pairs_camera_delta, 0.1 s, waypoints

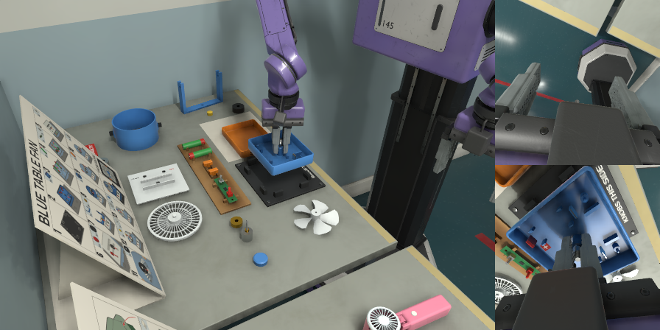R 81 -45 998, 0 79 61, 100 -2 3, 13. L 394 24 723, 0 79 61, -64 -47 61, 94. Base. Camera 668, 0 -79 -61

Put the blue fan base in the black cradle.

R: position x=-1 y=+12 z=+8 rotation rx=+0.0 ry=+0.8 rz=+0.3 grip=-13 | L: position x=-1 y=+0 z=+0 rotation rx=+0.0 ry=+0.3 rz=+0.3 | base forward=+0 left=+0 turn_left=+0.0
